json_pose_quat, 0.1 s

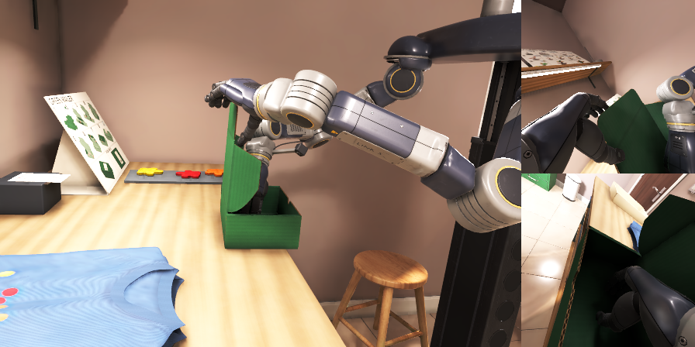R 532 -106 18, 0 -2 -100, 52 85 -2, 42, tips 15 19 125, 21 75 125, 4 76 125, -12 76 121, -28 78 109. L 612 -45 259, 19 -71 -68, -28 63 -73, 78, tips 15 0 124, 21 -93 125, 4 -94 125, -12 -94 121, -27 -95 107. Base. Camera 797 677 331, -32 -92 -23, -95 31 7
{"right": {"position": [0.532, -0.106, 0.018], "rotation": [0.002, 0.270, 0.963, -0.010], "gripper": 0.042, "thumb": [0.015, 0.019, 0.125], "index": [0.021, 0.075, 0.125], "middle": [0.004, 0.076, 0.125], "ring": [-0.012, 0.076, 0.121], "little": [-0.028, 0.078, 0.109]}, "left": {"position": [0.612, -0.045, 0.259], "rotation": [0.031, -0.166, 0.901, -0.399], "gripper": 0.078, "thumb": [0.015, 0.000, 0.124], "index": [0.021, -0.093, 0.125], "middle": [0.004, -0.094, 0.125], "ring": [-0.012, -0.094, 0.121], "little": [-0.027, -0.095, 0.107]}, "base": [0.000, 0.000, 0.000]}

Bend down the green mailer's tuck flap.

{"right": {"position": [0.529, -0.106, 0.005], "rotation": [-0.005, 0.269, 0.963, -0.025], "gripper": 0.050, "thumb": [0.015, 0.018, 0.125], "index": [0.022, 0.092, 0.126], "middle": [0.004, 0.076, 0.126]}, "left": {"position": [0.617, -0.049, 0.251], "rotation": [-0.014, -0.110, 0.908, -0.404], "gripper": 0.079, "little": [-0.027, -0.094, 0.107]}}
